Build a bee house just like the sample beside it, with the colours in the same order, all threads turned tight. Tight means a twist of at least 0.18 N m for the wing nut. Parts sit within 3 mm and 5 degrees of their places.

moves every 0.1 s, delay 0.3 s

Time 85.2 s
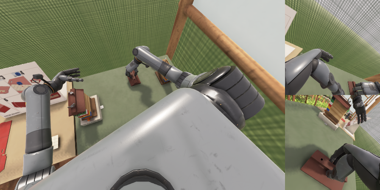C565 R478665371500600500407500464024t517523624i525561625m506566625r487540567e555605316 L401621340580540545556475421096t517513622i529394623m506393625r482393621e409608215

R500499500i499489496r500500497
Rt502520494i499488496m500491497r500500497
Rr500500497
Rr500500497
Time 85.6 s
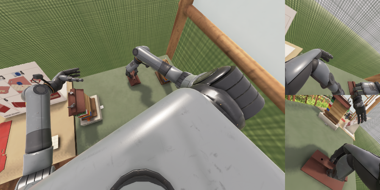C565 R479665371500600500407500463019t517527623i525562625m506563624r487540564e555605316 L401621340580540545556475421096t517513622i529394623m506393625r482393621e409608215

R500498500
R500495500r500501497
R501489501
R503481504
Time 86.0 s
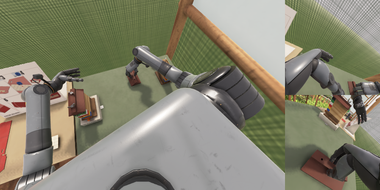C565 R479665371500600500407500463018t516527623i525562624m506562624r487540561e555605316 L401621340580540545556475421096t517513622i529394623m506393625r482393621e409608215

R507472511r500501499
R512463518
R518460523500501500500
R521458525t503520494m500491496r500501499
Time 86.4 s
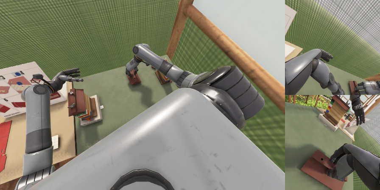C565 R479661372500600500407500463018t516527623i525562624m506562624r487541558e556604316 L401621340580540545556475421096t517513622i529394623m506393625r482393621e409608215

R525459525
R529461523
R533463521499501500500
R536466518
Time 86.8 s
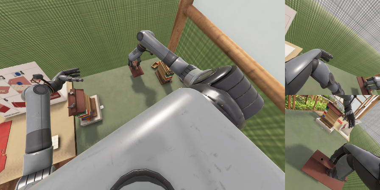C565 R488641382499600500407499464018t517527623i525562624m506562624r486542557e561596323 L401621340580540545556475421096t517513622i529394623m506393625r482393621e409608214

R540469513500501500500
R544473508
R547478501500501500500e523493493
R549483494e526497487
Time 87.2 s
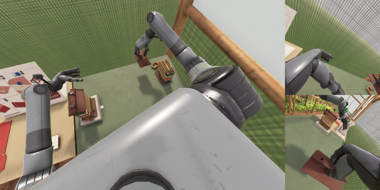C565 R503626391499600499407499465018t517527623i525562624m506562624r486543556e567589326 L401621340580540545556475421096t517513622i529394623m506393625r482393621e409608214

R549488486499501500500
R547492478e537493476
R543495473e540489471
R537498469
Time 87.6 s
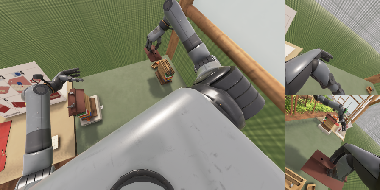C565 R521617391499600500406499466018t517527623i525562624m506562624r486543556e575587323 L401621340580540545556475421096t517513622i529394623m506393625r482393621e409608214

R528501472
R518505479
R509506488
R503505496
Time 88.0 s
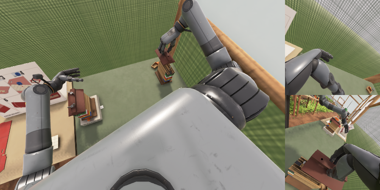C565 R539615380499600500406499466018t517527623i525562624m506562624r486543556e591585311 L401621340580540545556475421096t517513622i529394623m506393625r482393621e408608215

R500503500500501499500
R500501500
hold
hold
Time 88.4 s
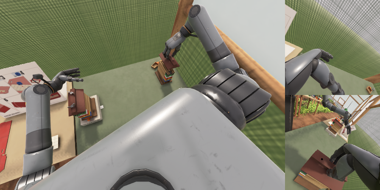C565 R545617374499600499406499466018t517527623i525562624m506562624r486543556e595586304 L401621340580540545556475421096t517513622i529394623m506393625r482393621e409608214

hold
R500501499500499501500
R500502499
R500503498
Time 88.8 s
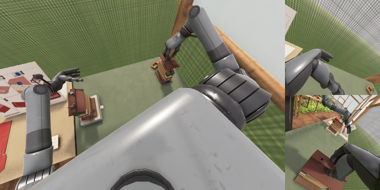C565 R545617374499600500406499467018t517527623i525562624m506562624r486543556e595586304 L401621340580540545556475421096t517513622i529394623m506393625r482393621e409608215

R499504499500499500500
R499505499
R500505500
R500505500
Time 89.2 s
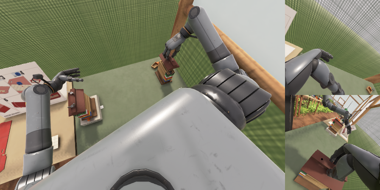C565 R545619373499600500406498466018t517527623i525562624m506562624r486543556e595587304 L401621340580540545556475421096t517513622i529394623m506393625r482393621e409608215

R500505500
R500503499
R500501499
hold
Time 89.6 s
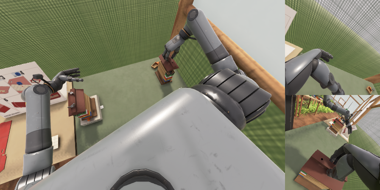C565 R545621374499600500406498466018t517527623i525562624m506562624r486543556e594587304 L401621340580540545556475421096t517513622i529394623m506393625r482393621e409608214

hold
R500506500
R500513500
R500517500
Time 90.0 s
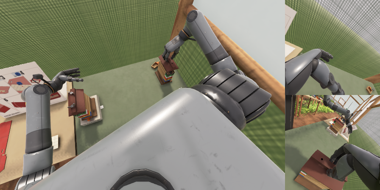C565 R545622373499600500406498466018t517527623i525562624m506562624r486543556e594587303 L401621340580540545556475421096t517513622i529394623m506393625r482393621e409608214

R500517500t502515496i499491497m500493497
R500513499t501505499i500497499m500498499
R500507499t500499500i500501500m500501500
Rt500499500
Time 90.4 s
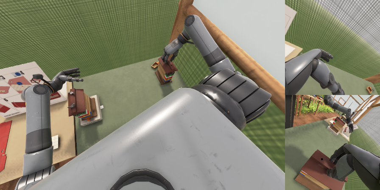C565 R545628374498600499406498466018t517527623i525562624m506562624r486543556e594589303 L401621340580540545556475421096t517513622i529394623m506393625r482393621e409608214

Rt500499500i500502500m500502500
R500499500t500498500i500502500m500502500
Rt500495500i501507500m500507500r500499502
Rt500492500i501511500m500510500r500499505
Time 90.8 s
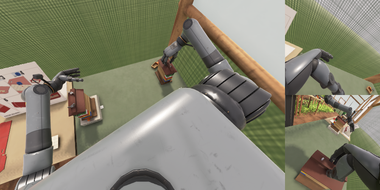C565 R545630373499600499406498466022t517524624i525563625m506564624r486543556e593590302 L401621340580540545556475421096t517513622i529394623m506393625r482393621e409608215

Rt500495500i501509500r500498506
Rt500498500r500498506
Rr500499505
R500499500r500500504
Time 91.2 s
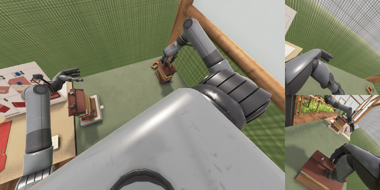C565 R545630374499600500406498466037t517519624i526572625m506572624r487542560e593590302 L401621340580540545556475421096t517513622i529394623m506393625r482393621e409608215

R500493500
R500485500
R500475499
R500469499
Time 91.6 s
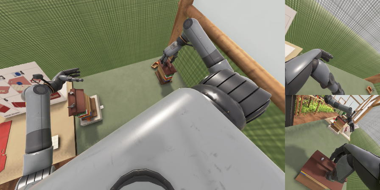C565 R545629374499600500406499466040t517518624i526575625m506574624r487540566e593589303 L401621340580540545556475421096t517513622i529394623m506393625r482393621e409608215

R500473500
R500481500
R500491500
R500497500
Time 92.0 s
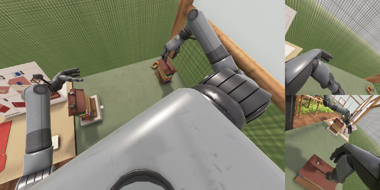C565 R545619374499600500406499465040t517518624i526575625m506574624r487540566e595587304 L401621340580540545556475421096t517513622i529394623m506393625r482393621e409608215

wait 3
Rt500497501i500505501m500497499
Rt500488501i501515502m500484488
Rt500477500i502523501m500471469
Rt500474498i502521499m500475460
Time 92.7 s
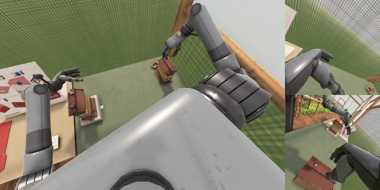C565 R545615373499600500406499465040t517518624i526575625m506574624r487540566e595586305 L401621340580540545556475421096t517513622i529394623m506393625r482393621e409608215

Rt500480497i501515497m500487466
Rm500497485
Rm500498494
Rm500500496
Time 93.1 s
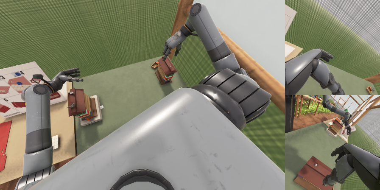C565 R545615373499600500406499466063t517493624i528600626m506545588r487540566e595586305 L401621340580540545556475421096t517513622i529394623m506393625r482393621e409608215

R500499500
R500495502500503500500 L503496498500499502500
R499490504499506499500t501503501i500497501 L507491495499498505500
R498484508496511498500t500508502i499492501 L513486492499496510500
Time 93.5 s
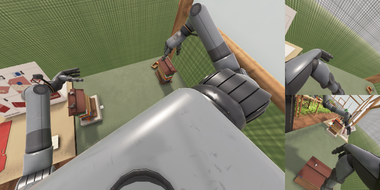C565 R545615373499600500406499466071t517487622i529605624m506543576r487540566e595586305 L401621340580540545556475421096t517513622i529394623m506393625r482393621e409608215

R497480514494517497500t500511502i499489501 L517481490499494514500
R496482520492521497500t500511501i499488500 L520478489498492518500
R495487524492524497500t500512500i499489500 L520478489498490521500
R495493526491525497500t500510500i499489500 L520478490498490523500
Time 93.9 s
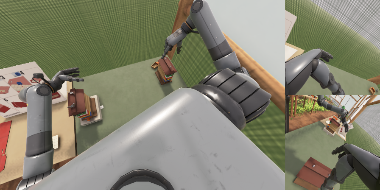C565 R544611375500600497403499475066t517490623i529601625m506544575r487540566e595584306 L404618338575547547561479424096t517513622i529394623m506393625r482393621e410609211

R495498526491524498500t500511500i499489500 L520479491498490523500
R495503527491524499500t500511500i499489500 L519480491498490523500
R495508528491524500500t500510500i499489500 L519481491498490523500
R495513528492524501500t500508500i499488500 L520480490498490523500
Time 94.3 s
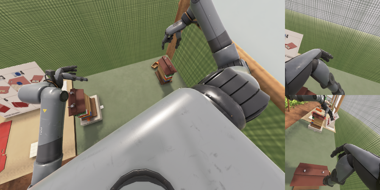C565 R542605386501598481401504513041t517506624i527584625m506544575r487540566e591580315 L412607333546570555576501435096t517513622i529394623m506393625r482393621e416613208

R495519527492524501500t500507500i500494500 L521480490498491522500
R496526527491524502500t500508500i500495500 L521479490498492519500
R496532526492524503500t500500499i500495499 L519480491498493515500
R497540523493522504500t500506498i499489497m500500498r500500498 L514485493498496510500
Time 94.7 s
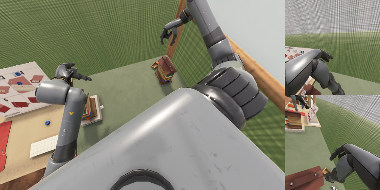C565 R540609398492595469412508547023t517517624i526570625m506544575r487540566e586580320 L419599328510581558581527448096t517513622i529394623m506393625r482393621e419614212

R497546519494520504500t500504500i500500499m500499500r500500501 L509491495499498505500
R497550515496516503500t500506499i500498499m500500499r500499500 L504496497
R498550510498511502500t501510498i500494498m500500497r500500498
R499546506499506501500t500499500i500503501m500500501r500500501 L500500500499501500500
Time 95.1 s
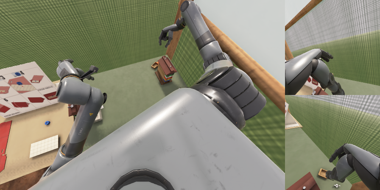C565 R538621407477590462430512571016t517522623i525564624m506544574r487540566e580583322 L425591325490582557579541455096t517513622i529394623m506393625r482393621e420614217

R499539503500503500500t500503500i500499500m500500501r500501500
R500527501t499495502i500507502m500500502r500500502
R500515500
R500505500
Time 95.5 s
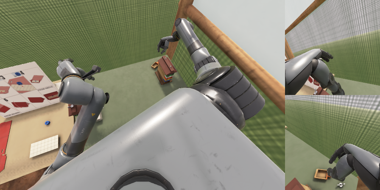C565 R537644413467586462444514581007t517529622i525562623m506543574r487540566e571589324 L426590324488582556578542455096t517513622i529394623m506393625r482393621e420614219

Rt500499500
Ri500501500
hold
R500501500 L500501500
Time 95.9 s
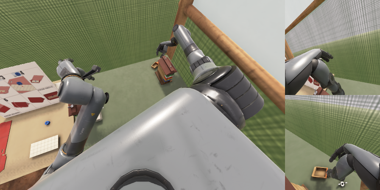C565 R536650413467587463444514582013t517526624i525566625m506544574r487540567e570590325 L426590324488582556578542454096t517513622i529394623m506393625r482393621e420614219

R500505500e502503501 L500505500e497504501
R500513500e502511501 L500513500e497512501
R500520499e500519500 L500520500e499519500
R500523500e499521500 L500523500e500521498
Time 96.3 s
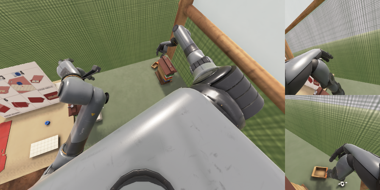C565 R536650413467587463444513582013t517526624i525567625m506544574r487540567e570590325 L426591324489582556578542454096t517513622i529394623m506393625r482393621e420614218

R500522500e499520501 L500522500e500521499
R500516500e501519500 L500516500e500520503
R500507500e502512500 L500508500e500512503
hold
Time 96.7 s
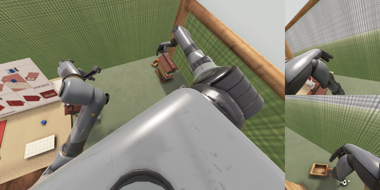C565 R536651413467587463444514582013t517526624i525567625m506544574r487540567e570588325 L426592324489582556578542454096t517513622i529394623m506393625r482393621e419613218

hold
hold
hold
R500506500t500502500i500499500
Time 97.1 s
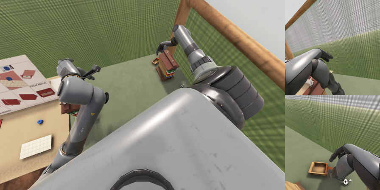C565 R536650413467587463444514582013t517526624i525567625m506544574r487540567e570589325 L426590324489582556578542454096t517513622i529394623m506393625r482393621e419614219

R501511499t500503500i500498500r500500499
R501515499t501508498i500493498m500500498r500500498
R500516500t500503500i500497500m500500501r500500499
R500513500t500503501i500497501m500500501r500500501
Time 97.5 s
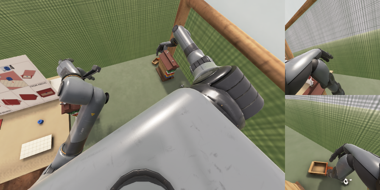C565 R536652413467587463444513582012t517526624i525567625m506544574r487540567e570589325 L426590324489582556578542454096t517513622i529394623m506393625r482393621e420614219

R500509500500500500500r500500501
Rt500503500i500496500
Rt500506500i500494500
Rt500506500i500494500
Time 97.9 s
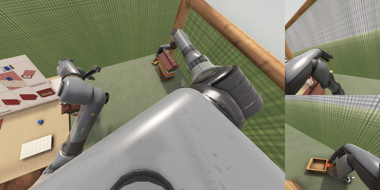C565 R537657413467587463444513582006t517531624i525563625m506544575r487540566e567590326 L426591324489582556578542454096t517513622i529394623m506393625r482393621e420614219

Rt500503499i500497499
Rt501509496i499492496m500500498r500500498
Rt502514494i499486493m500500497r500500497
Rt501511496i499490496
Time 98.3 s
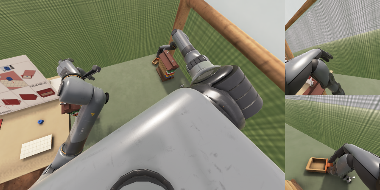C565 R537658413466587463444513582001t517534625i525559626m506544575r487540567e566590327 L426590324489582556578542454096t517513622i529394623m506393625r482393621e419614219

Rt501506498i499494498m500500497r500500497
Rm500500497r500500497
Rt502506499m500500497
Rm500500497r500500497
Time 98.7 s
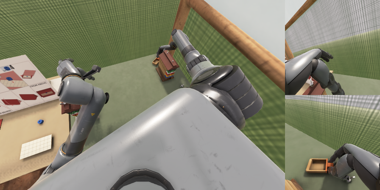C565 R537658413467587463444514582000t516534623i525559624m506544572r487540563e566590327 L426590324489582556578542454096t517513622i529394623m506393625r482393621e420614219

hold
Rm500500497r500501497
hold
hold
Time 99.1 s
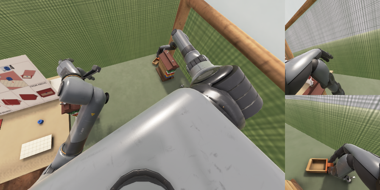C565 R537658413467587463444514582001t516534623i525559625m506544568r487540560e566590327 L426590324489582556578542454096t517513622i529394623m506393625r482393621e420614219

Rm500501498r500501499
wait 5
R500498500
R500494500
R500489500
R500486500
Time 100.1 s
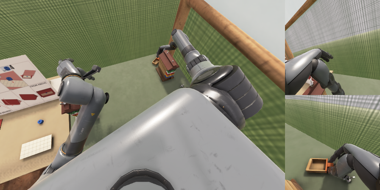C565 R537658413467587463444514582001t516534624i525559625m506545564r487542557e566590327 L426591324489582556578542454096t517513622i529394623m506393625r482393621e420614219

R500488500
R500491500
hold
hold
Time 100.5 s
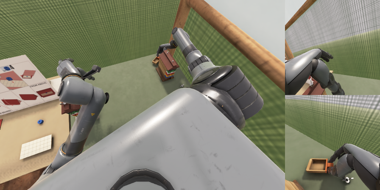C565 R537653413467587463444514582001t516534624i525559625m506545564r487542557e569590325 L426590324489582556578542454096t517513622i529394623m506393625r482393621e419614219

hold
R502498502500503501500
R505495504500506500500
R511493506500512500500
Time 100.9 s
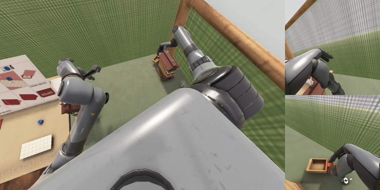C565 R537652413467587463444514582001t516534624i525559625m506545564r487542557e569590325 L426591324489582556578542454096t517513622i529394623m506393625r482393621e420614219

R517491507500519500500
R522492502500524500500
R525493496500526499500t503507498
R526494490500527499500t503509497i499492497r500501500
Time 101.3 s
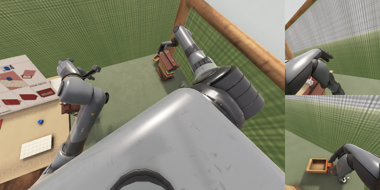C565 R539650415463587466453514587001t516534624i525559625m506545564r487542557e572590323 L426591324489582556578542454096t517513622i529394623m506393625r482393621e420614219

R526494486500527500500t503510497i499491497m500500499r500501499
R526495481500527500500t503511496i499489496
R526495478500527500500t503513496i499488495
R527495474499528501500t503514496i499486495
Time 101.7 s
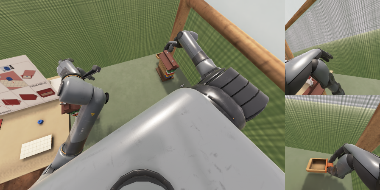C565 R551647414454587485494514599001t517534623i525559625m506545564r486543557e586595306 L426591324489582556578542454096t517513622i529394623m506393625r482393621e419614219

R527494471499528501500t503515495i499485494
R527493469499528500500
R527493467499528500500
R526493466499528500500
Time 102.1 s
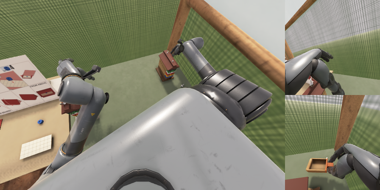C565 R561644406451587502530514594001t517535623i525559624m506545564r486543556e591599291 L426591324489582556578542454096t517513622i529394623m506393625r482393621e419614219

R525493464499528500500
R523493461499527500500
R521494459498527500500e487507467
R517495456498527500500e485506467
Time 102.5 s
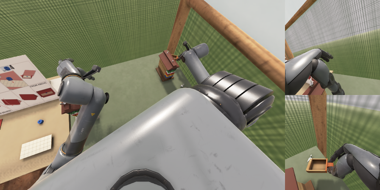C565 R574641392457587522566514574000t516535623i525559625m506545564r486543556e589604273 L426591324489582556578542454096t517513622i529394623m506393625r482393621e419614219

R512497454498527500500e480507467
R505501451498526500500e478505466
R498504449498524500500e490494464
R488509450499518501500e502484463
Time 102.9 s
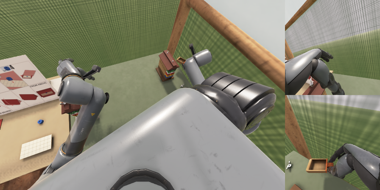C565 R584637375469588537590515541000t516535623i525559625m506545564r486543556e583608257 L426590324489582556578542454096t517513622i529394623m506393625r482393621e419614219

R479516452499512501500e506480465
R470522457498507501500e505480470
R463526463e508481479
R460529469e503489486
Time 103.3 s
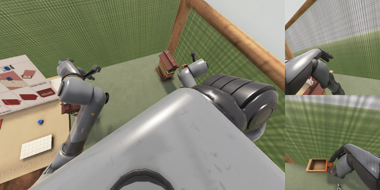C565 R583638351484588546599515505000t516535623i525559625m506545564r486543556e579603237 L426591324489582556578542454096t517513622i529394623m506393625r482393621e420614219

R461528475e495498492
R467522485t504512496i499487495e496502500
R477516494t504510497i499489496e499504505
R488509499t503509498i499490497
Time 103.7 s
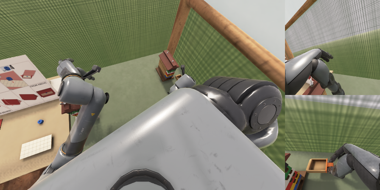C565 R568648336487588545599515501000t516535623i525559625m506545564r486543556e580598230 L426590324489582556578542454096t517513622i529394623m506393625r482393621e419614219

R495503502t503506499i500494498
Ri499493498
hold
Rm500500501r500500501
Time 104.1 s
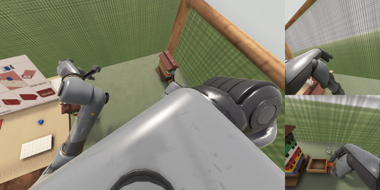C565 R560654333486588545599515501001t517535623i525559625m506545564r486543556e579599231 L426591324489582556578542454096t517513622i529394623m506393625r482393621e420614219

hold
hold
R500501501501499500500
R499501502502497499500
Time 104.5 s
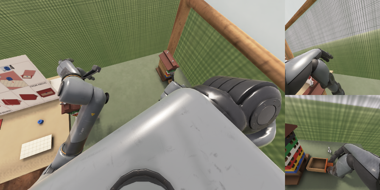C565 R559654334486588545599515501002t518534624i525559625m506545564r486543557e579600232 L426591324489582556578542454096t517513622i529394623m506393625r482393621e420614219

R499501503502497499500
R500501503503497499500
R500501504503496499500t501507498
R499501504503496499500
R499501504502497499500
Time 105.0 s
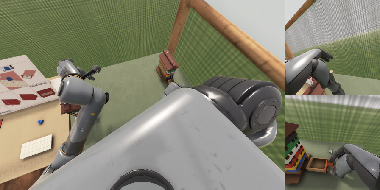C565 R559655335485587546599514505002t518534624i525559625m506545564r486543557e580599232 L426591324489582556578542454096t517513622i529394623m506393625r482393621e419614219

R499500504
R499500505
R499500505
R498500505
